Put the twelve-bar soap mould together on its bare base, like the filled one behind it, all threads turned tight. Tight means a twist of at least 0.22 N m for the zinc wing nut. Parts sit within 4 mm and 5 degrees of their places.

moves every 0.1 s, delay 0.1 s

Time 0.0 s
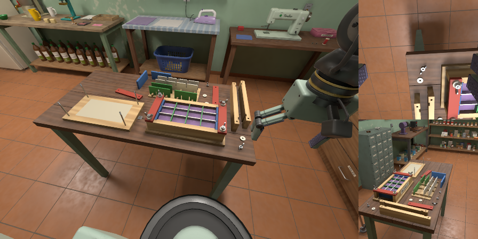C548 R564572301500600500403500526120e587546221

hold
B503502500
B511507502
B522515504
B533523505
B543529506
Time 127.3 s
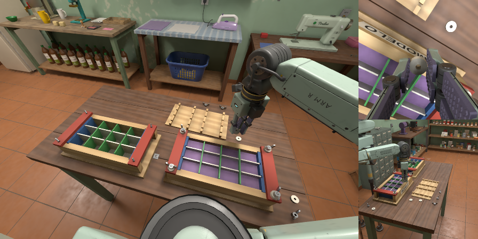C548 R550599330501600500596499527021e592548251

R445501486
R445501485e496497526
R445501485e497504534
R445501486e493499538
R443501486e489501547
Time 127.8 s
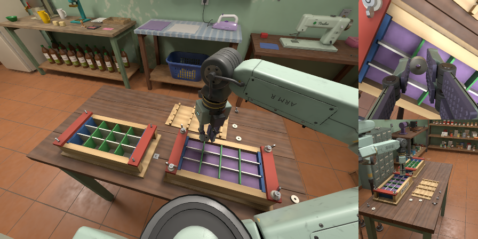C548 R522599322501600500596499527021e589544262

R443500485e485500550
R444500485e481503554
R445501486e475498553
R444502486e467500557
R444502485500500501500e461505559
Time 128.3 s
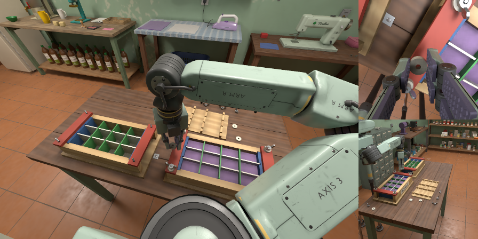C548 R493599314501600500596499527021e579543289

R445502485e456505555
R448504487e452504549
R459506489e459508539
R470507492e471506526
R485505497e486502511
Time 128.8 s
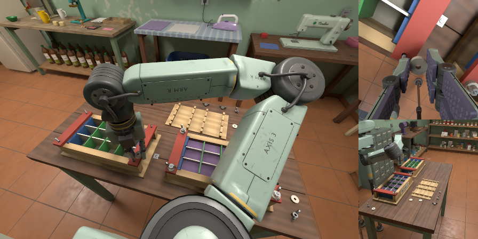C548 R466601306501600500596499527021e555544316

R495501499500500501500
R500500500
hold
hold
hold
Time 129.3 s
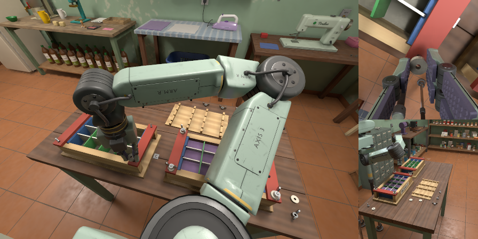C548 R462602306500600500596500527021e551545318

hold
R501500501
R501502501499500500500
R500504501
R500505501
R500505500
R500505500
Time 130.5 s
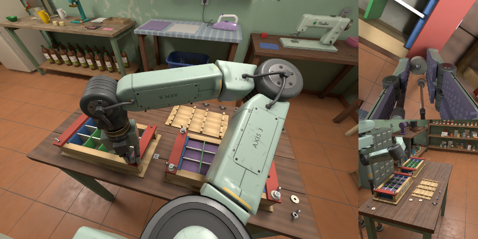C548 R462607306500600499596500527021e552547319

R500504500
hold
hold
hold
R500500500500500499515
hold
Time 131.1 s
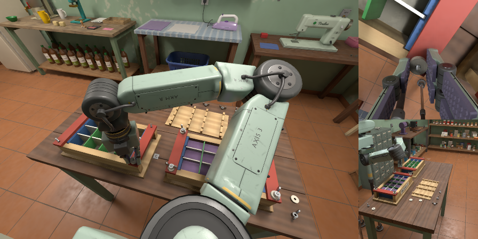C548 R462608306500600499596500527021e552547319

hold
hold
hold
hold
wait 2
R505489500
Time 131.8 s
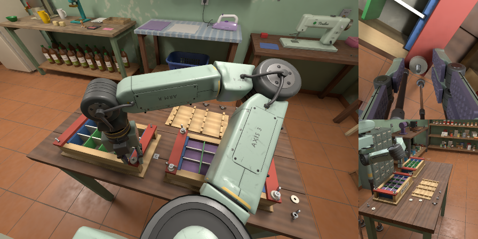C548 R462608306501600499596499527036e551547319

R512478500
R527473501
R542477501e542510471
R552483502500500500500e549519464
R555490502e549521458
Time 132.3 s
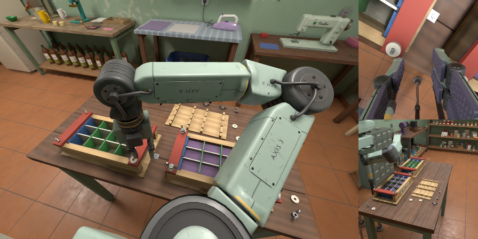C548 R475597306500600500596500527036e562547312

R556494502e548510445
R556497501e544503435
R557499500e537499428
R556500499e530499426
R554500499e521494424
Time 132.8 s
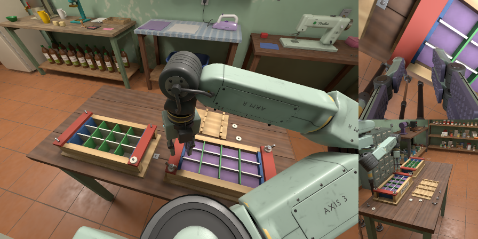C548 R505595307500600500596500527036e586553281

R554500497e514496426
R555500495e508498427
R556500493e501497429
R555500491e496499435
R555500489500500499503e491497437
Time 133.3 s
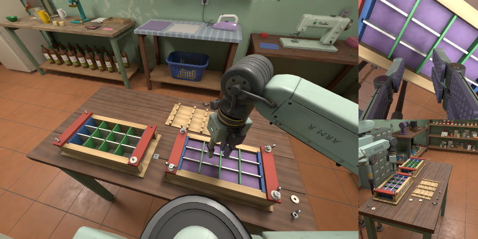C548 R534595305500600499596501527036e593552243

R554500487e489501446
R553500485e485497450
R553500484e485500456
R553500482e482496459
R551501481e484500465
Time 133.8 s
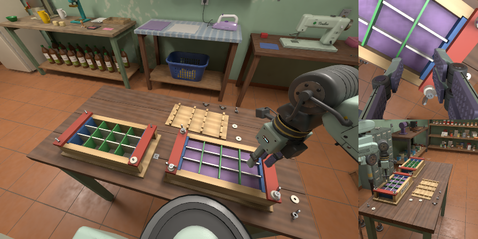C548 R562595297499600500596501527039e587552214

R551504480500500499500e483498469
R550509480e485499474
R548515481e490506480
R544525482e495517485
R538534485e498522488
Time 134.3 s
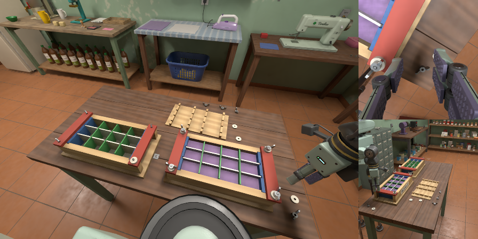C548 R588600287499600500596501527039e579553199

R529542490
R521546493
R510540497
R503530500
R500517501
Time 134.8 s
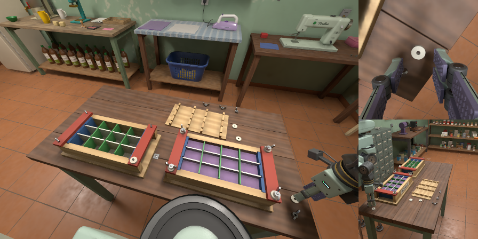C548 R600621282500600500596501527039e579565195

hold
hold
hold
R500509500
R500517500501501500500
R499519500
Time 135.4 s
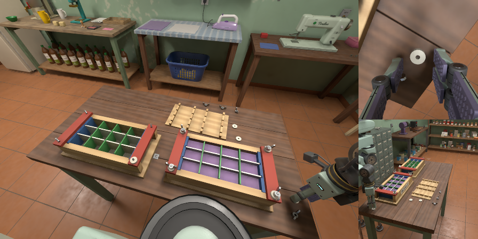C548 R600625282500600500596500527039e579568195

R500515500
R500508501
hold
hold
R500500500500500500474
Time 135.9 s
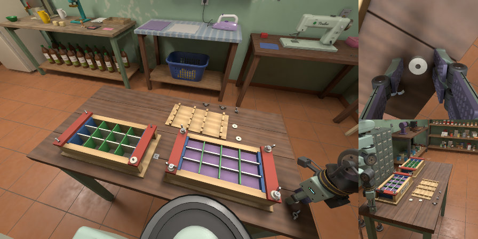C548 R600631283500600501597500526039e579571194

hold
hold
hold
hold
hold
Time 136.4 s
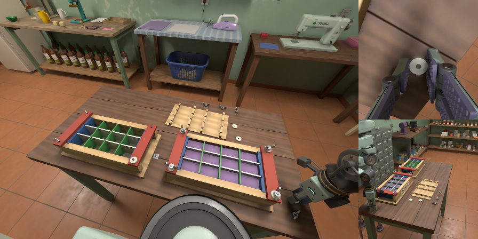C548 R600631283500600501597500526022e579571194

hold
hold
R500500500500500500490
hold
hold
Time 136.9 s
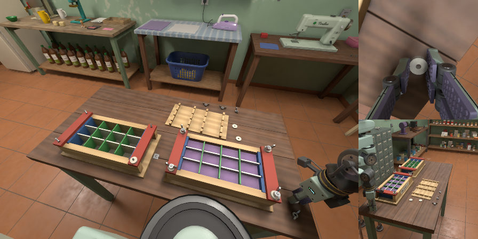C548 R600631283500600501597500526021e579571194

hold
hold
R500487499
R500473499
R499458500
R497451501
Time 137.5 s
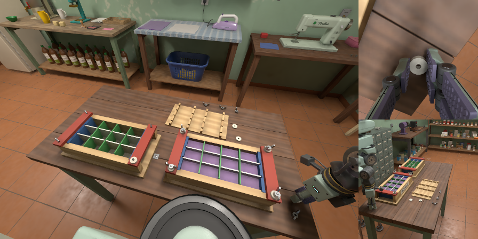C548 R600625282500600501597499526021e579568194

R490447502
R481450504
R469459507
R458470509
R450483510
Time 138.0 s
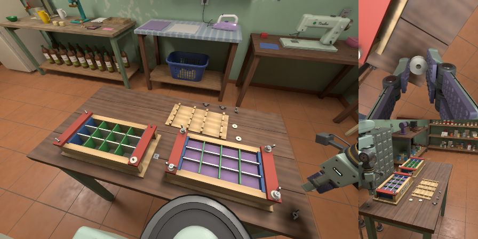C548 R592600284501600501597499526021e577555196

R446492511
R446498512
R445500512
R444501512
R444501511
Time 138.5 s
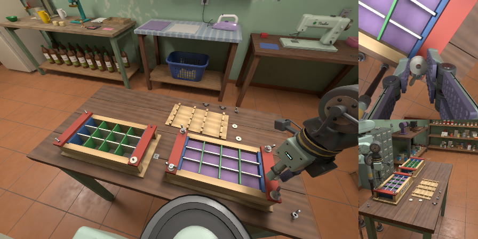C548 R565595289501600500597499526021e578546201

R444501511e511488531
R445501512e518496540
R445501512e522501551
R445501512e520499559
R444500513e518500571
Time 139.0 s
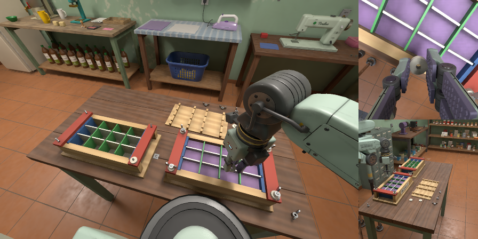C548 R536596295501600500597499526021e584541219

R445499513499499501500e513502581
R445500512e507505587
R445502511500500501500e497505588
R443502510e486506592
R444501511e475501586
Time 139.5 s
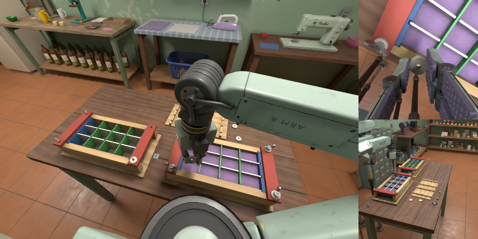C548 R508595301501600500596499527021e588540261

R445500511e466502580
R444500512e459506577
R444501512e453509571
R445500512e451505559
R445500511e447505551
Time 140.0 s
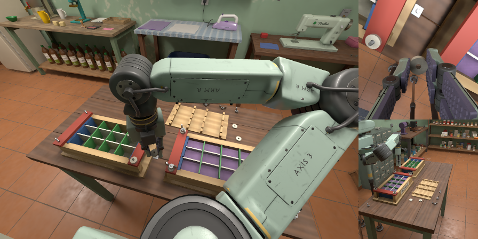C548 R479596307501600500596499527021e568542303

R445500511e445506544
R444501512e445501535
R445500512e447496526
R445500512e445507526
R445500512e445511523
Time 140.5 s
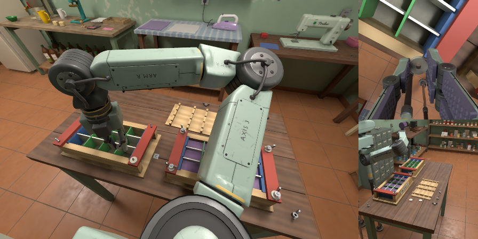C548 R450596312501600500596499527021e539542324

R446501512e447505515
R446501512e449500509
R444501512
R445502513
R446502513
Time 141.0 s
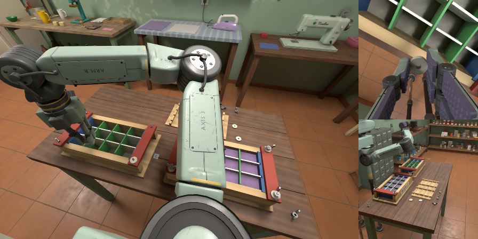C548 R421596318501600500596499527021e509544331

R445503513
R446506513
R449510512
R461513510
R475514507
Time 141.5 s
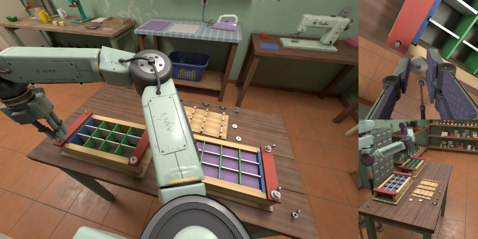C548 R393598324502600500596499527021e482547329

R488509505
R497504502
hold
hold
hold
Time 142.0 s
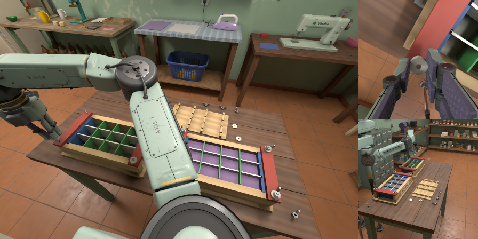C548 R386602325501600500596499527021e476549327

R500501501
hold
R500503501
R501505500
R501506500
R500505500
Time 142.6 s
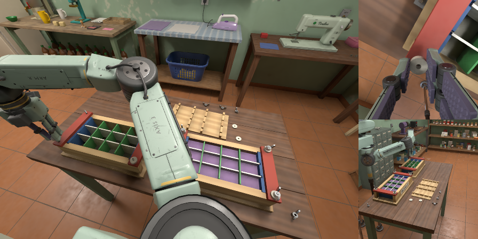C548 R386603325501600500596499527021e476550328

R500505501
R500505500
R500505500
R500505500
R500505500
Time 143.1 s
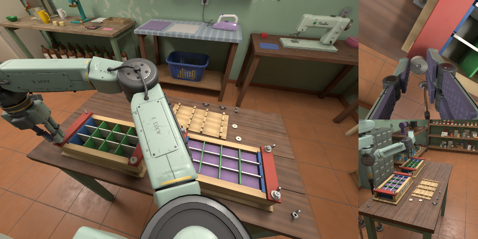C548 R386606325501600500596499527021e476551328

R500505500
hold
hold
R500500500
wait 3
R500500500500500500515
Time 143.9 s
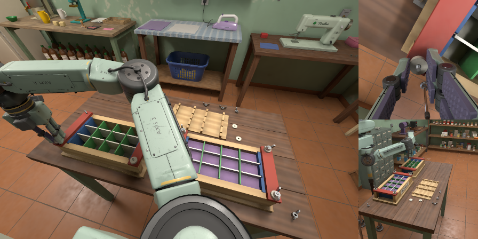C548 R386607325501600500596499527021e476551328

hold
hold
hold
hold
hold
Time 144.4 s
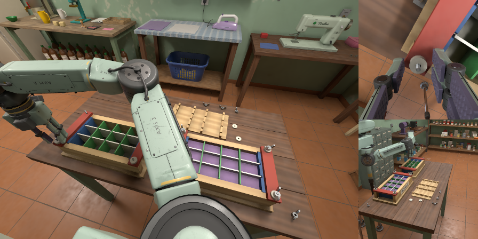C548 R386607325501600500596499527036e476551328

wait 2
R505490500
R514480501
R530476503
R544479504
R553483505
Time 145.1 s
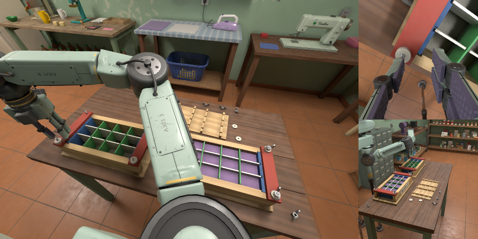C548 R395600326500600501596499527036e482548329

R555489505
R556494506
R558497506
R558499506e556503497
R557500505e556506494
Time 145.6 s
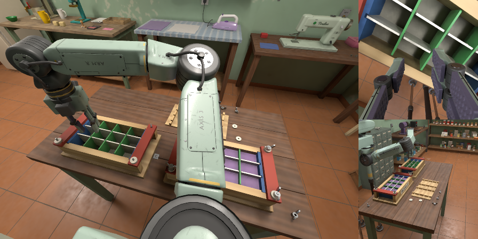C548 R424595329500600501596500527036e511543331

R558500506e556507490
R557500506
R557500506
R556500505
R556500505
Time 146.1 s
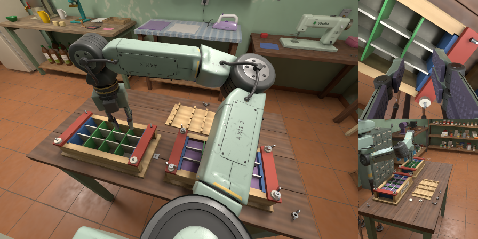C548 R454595332500600501596500527036e540546325

R558501506
R558500506e548515471
R556500506e544506465
R557500506e541498459
R557500505500500499503e538501458
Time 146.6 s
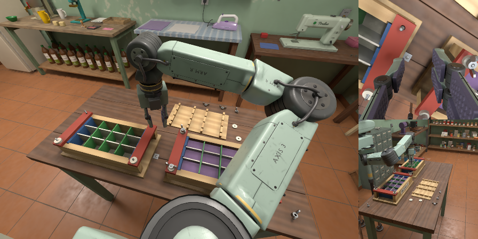C548 R484595336500600500596500527036e566552310

R556500505e533500457
R557500506e529497455
R557500506e525502458
R557500506e521499458
R556500506e516494459
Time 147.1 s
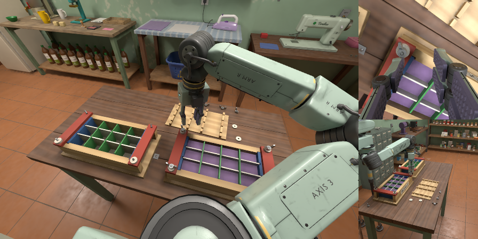C548 R514595339500600500596500527039e584552287

R556500506e513499464
R556502505e511505469
R557505506e508498468
R555509505e506497472
R554515505e507508477
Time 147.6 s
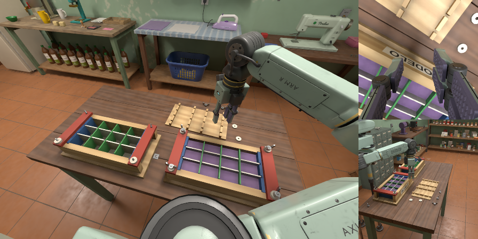C548 R544596342500600500596500527039e591552268

R550524505e507516484
R546533505
R535541504
R524546503
R513542502
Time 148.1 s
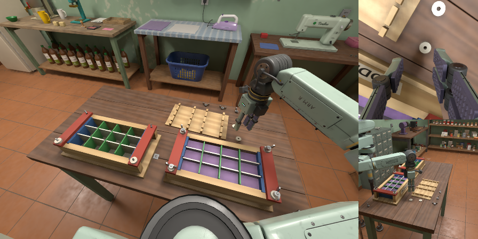C548 R567612344500600500596500527039e594560259

R506532501
R501516500
hold
R499500500
hold
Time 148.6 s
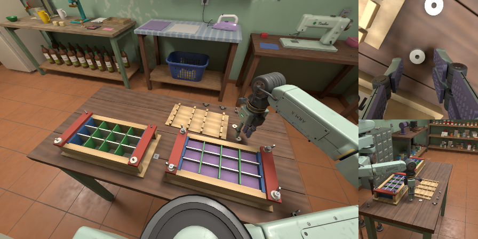C548 R569624344500600500596500527039e595567258

R499501501
R499509501
R499517500500500501500
R500518500
R500514500
R500508500
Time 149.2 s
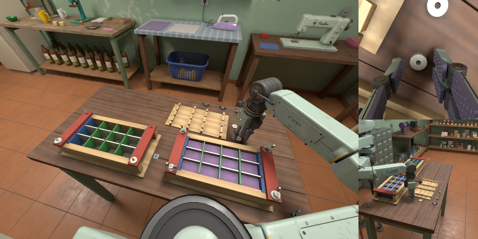C548 R569629345500600500596500527039e596570258

hold
hold
R500500500500500500474
hold
hold
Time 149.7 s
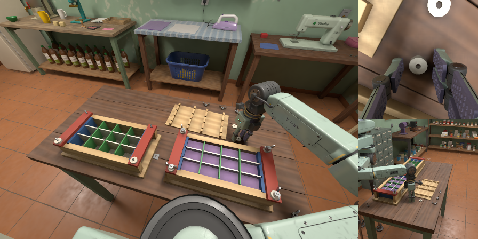C548 R569631345500600500596500527037e596571258

hold
hold
hold
hold
hold
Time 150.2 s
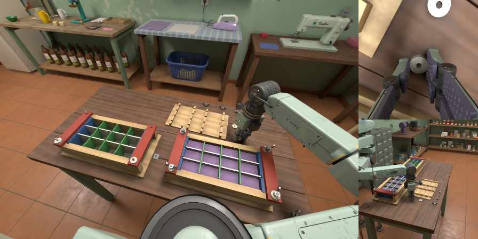C548 R569631345500600500596500527021e596571258

hold
hold
R499487500
R498472500
R493458500
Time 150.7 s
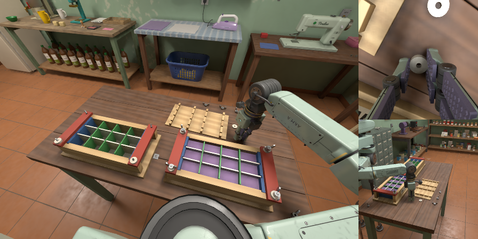C548 R569628345500600500596500527021e596570258

R486452500
R476452500
R468456499
R459462499e492480518
R453472500
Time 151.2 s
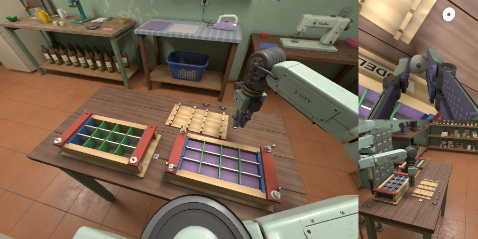C548 R558604344500600501596500527021e593557261

R447481500
R445488500
R444494500
R444497500
R443499500
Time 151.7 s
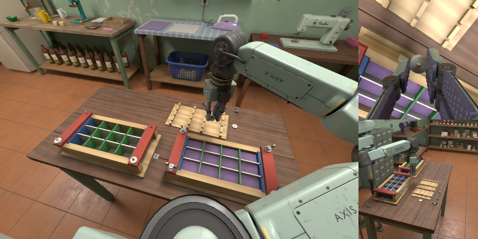C548 R529596344500600500596500527021e588548274

R444500500
R444501500
R444501500e476500541
R443502500e474508545
R443503500e470504543
